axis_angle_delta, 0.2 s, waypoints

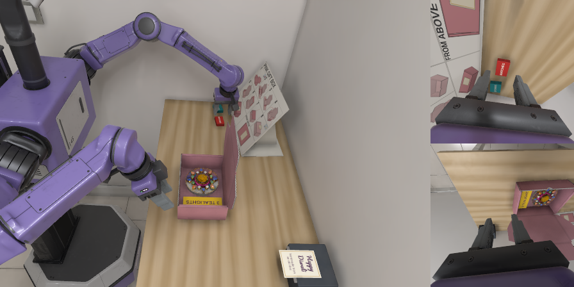R 446 -275 221, 44 9 -89, -20 98 0, 40. L 614 290 82, -5 25 -97, -99 -16 1, 52. Base. Camera 512 -731 840, 6 73 -68, 100 0 10

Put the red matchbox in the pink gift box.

right position: 0.0 0.0 0.0
left position: 0.0 0.3 -1.3; rotation: 0.34 -0.85 -0.41 0.5
base: 0.0 0.0 0.0
